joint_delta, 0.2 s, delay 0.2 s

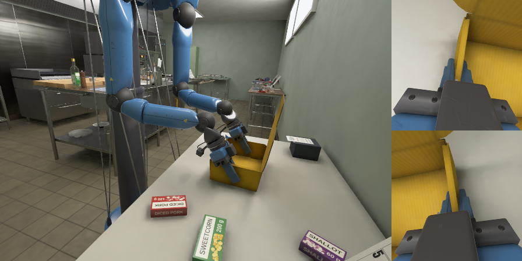R joints -13 -10 97 -9 -53 16, 489 -151 35, 58 1 -82, 1 -100 0, 13. L joints -22 -8 96 -16 -55 28, 491 104 39, 59 1 -81, 1 -100 0, 13. Torso joints 770. Base. Camera 577 -750 400, -37 87 -32, 91 40 5

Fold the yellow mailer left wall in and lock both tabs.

R500498495497516503491 L498503485495511507497 B500500500
